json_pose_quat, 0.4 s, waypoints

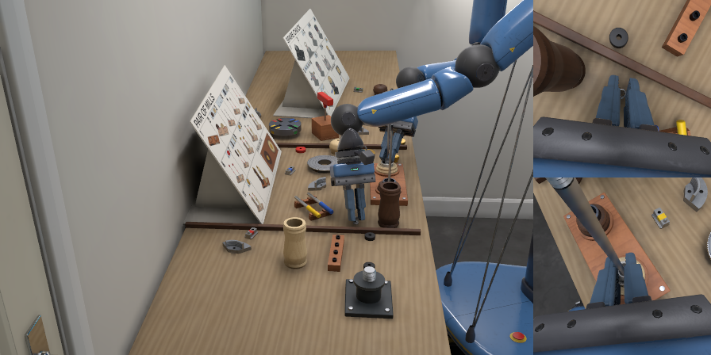R 483 24 882, 49 51 -71, 72 -69 0, 12. L 651 230 844, 5 45 -89, 99 -11 0, 12. Base. Camera 1161 1468 1614, -21 -87 -45, -97 25 -4
{"right": {"position": [0.483, 0.024, 0.882], "rotation": [0.150, -0.850, -0.362, -0.353], "gripper": 0.012}, "left": {"position": [0.651, 0.230, 0.844], "rotation": [0.155, -0.724, -0.650, -0.174], "gripper": 0.012}, "base": [0.000, 0.000, 0.000]}

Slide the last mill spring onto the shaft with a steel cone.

{"right": {"position": [0.484, 0.025, 0.882], "gripper": 0.006}, "left": {"position": [0.650, 0.230, 0.850], "rotation": [0.154, -0.725, -0.648, -0.174], "gripper": 0.006}}
